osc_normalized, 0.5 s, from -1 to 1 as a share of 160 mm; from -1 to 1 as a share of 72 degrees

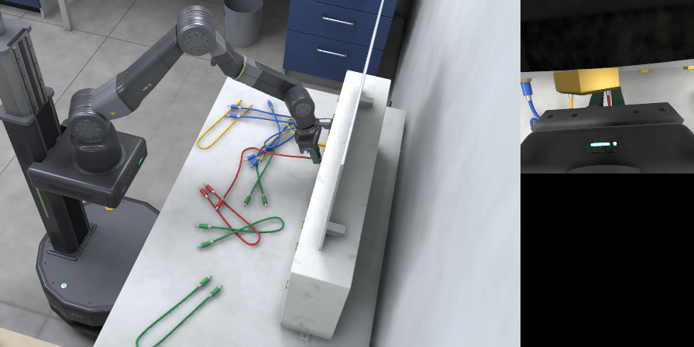R 734 176 878, 36 0 -93, 1 -100 0, 12. Base. Camera 805 -1040 2190, -13 64 -76, 96 27 6

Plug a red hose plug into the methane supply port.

[-0.044, -0.008, 0.093, 0.000, 0.000, -0.013, 0.52, -0.003, 0.000, 0.000]
